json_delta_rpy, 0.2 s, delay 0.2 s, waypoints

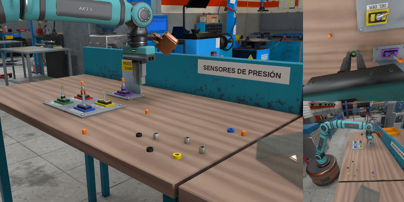R 913 149 93, 0 0 -100, -48 88 0, 16. Camera 543 -873 296, 36 90 -25, 92 -38 -2

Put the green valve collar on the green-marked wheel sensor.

{"arm": {"position": {"x": -70.0, "y": 42.8, "z": 27.6}, "rotation": {"roll": -0.1, "pitch": 0.1, "yaw": 14.7}, "grip": 0.00}}
